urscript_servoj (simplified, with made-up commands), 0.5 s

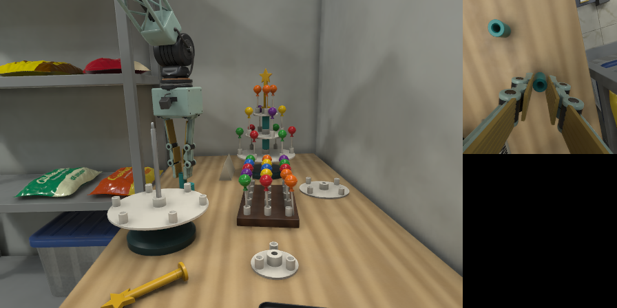R joints 22 70 60 0 49 2, 970 -386 55, 1 0 -100, 41 91 0, 23. Torso joints 221. Base. Camera 125 -542 296, 97 1 -23, 0 -100 -3
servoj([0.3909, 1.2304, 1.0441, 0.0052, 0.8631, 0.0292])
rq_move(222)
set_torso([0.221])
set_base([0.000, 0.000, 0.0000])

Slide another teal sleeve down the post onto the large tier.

servoj([0.3935, 1.1985, 1.0725, 0.0052, 0.8662, 0.0267])
rq_move(232)
set_base([0.000, 0.000, -0.0002])
